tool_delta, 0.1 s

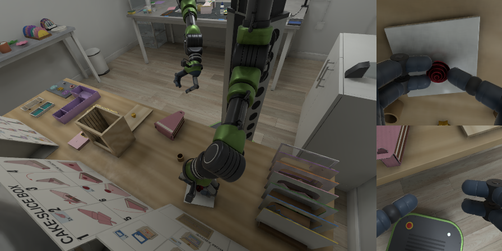R -85 502 700, -56 71 -42, -67 -10 73, 46, tips 0 -32 130, 12 31 131, -12 31 130. L -21 570 226, 0 100 0, -91 0 41, 16, tips 0 17 129, 12 -16 130, -12 -16 131. Base. Camera 593, -8 74 67, 99 10 0

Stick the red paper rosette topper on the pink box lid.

R500500500500500500501t500500500i500500500m500500500 L492510460500498500485t500497499i500502499m500502499 B500500500
